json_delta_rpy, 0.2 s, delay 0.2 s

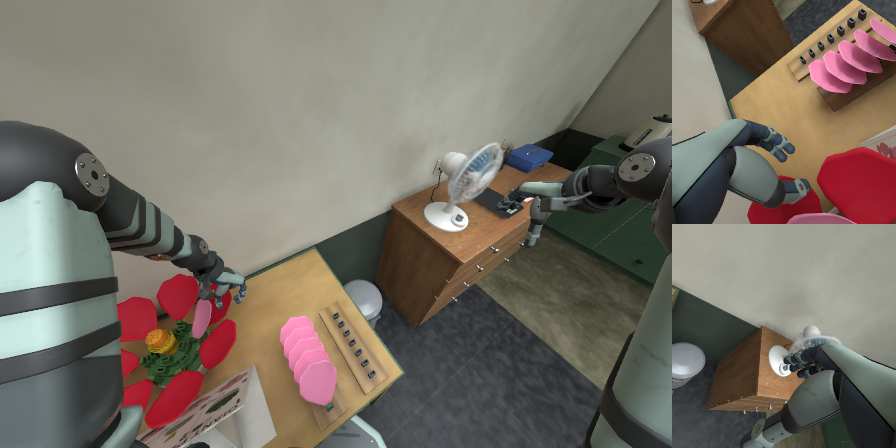R 454 -331 521, 0 0 -100, 100 0 0, 81, tips 13 -10 103, 18 89 104, 3 90 105, -11 90 102. L 401 297 257, -39 26 -88, -66 59 46, 31, tips 13 -18 105, 20 -61 106, 5 -62 105, -9 -34 55. Base. Camera 136 4 825, 71 2 -71, 3 -100 0

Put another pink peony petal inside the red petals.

{"left": {"position": {"x": 3.0, "y": -27.8, "z": -13.6}, "rotation": {"roll": 1.6, "pitch": 1.4, "yaw": 16.2}, "grip": 0.38}}
